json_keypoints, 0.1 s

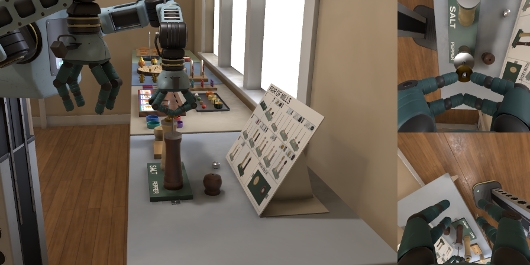R 314 -361 342, 0 0 -100, -98 21 0, 48, tips 18 -32 131, 19 32 131, -19 32 131, -19 -32 131. L 426 -47 226, 0 0 -100, 95 30 0, 16, tips 19 17 110, 19 -16 109, -19 -6 105, -19 5 105. Base. Camera 606 -1130 542, -10 95 -31, 99 11 1
{"right": {"points": [313.5, -361.4, 461.9, 346.8, -368.3, 341.9, 280.3, -353.8, 341.9], "thumb": [18.3, -31.8, 131.0], "index": [18.6, 32.5, 131.4], "middle": [-18.6, 32.3, 131.4], "ring": [-18.6, -32.3, 131.3]}, "left": {"points": [426.4, -47.2, 346.3, 443.4, -42.0, 226.3, 408.9, -52.9, 226.4], "thumb": [18.6, 16.7, 109.6], "index": [18.6, -15.7, 109.4], "middle": [-18.6, -6.2, 105.0], "ring": [-18.6, 5.3, 105.0]}, "base": [0.0, 0.0, 0.000]}

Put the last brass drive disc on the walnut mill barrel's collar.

{"right": {"points": [313.7, -361.3, 461.8, 346.9, -368.3, 341.8, 280.4, -353.8, 341.8], "thumb": [18.2, -31.8, 131.1], "index": [18.6, 32.4, 131.4], "middle": [-18.6, 32.2, 131.5], "ring": [-18.6, -32.2, 131.3]}, "left": {"points": [426.3, -47.8, 319.9, 436.2, -44.8, 199.9, 415.6, -51.3, 200.0], "thumb": [18.6, 7.8, 104.3], "index": [18.6, -1.3, 98.5], "middle": [-18.6, -1.6, 101.9], "ring": [-18.6, 1.3, 101.9]}, "base": [0.0, -0.1, 0.000]}
